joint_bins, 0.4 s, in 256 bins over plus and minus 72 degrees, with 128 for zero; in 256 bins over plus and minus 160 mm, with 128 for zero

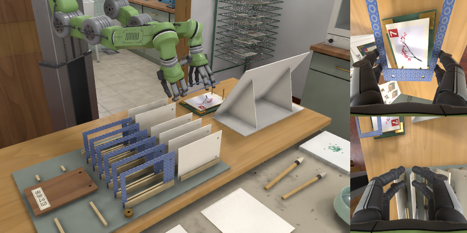R joints 12 10 67 24 67 -129 73, 588 -222 168, 4 34 -94, 83 -54 -16, 14, tips 18 -15 147, 18 15 146, -18 14 146, -18 -15 146. L joints -14 0 58 43 33 -102 8, 601 66 99, 26 -8 -96, -75 61 -25, 119, tips 18 68 147, 18 -68 147, -18 -67 147, -18 67 147. Torso joints 812. Base. Camera 978 -1184 651, -33 81 -49, 92 39 2

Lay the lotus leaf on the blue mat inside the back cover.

135 154 100 129 101 142 104 28 128 128 128 128 128 128 128 128 128 128 128 128 127 172 102 92 131 120 145 210 128 128 128 128 128 128 128 128 128 128 128 128 128 128 128 128
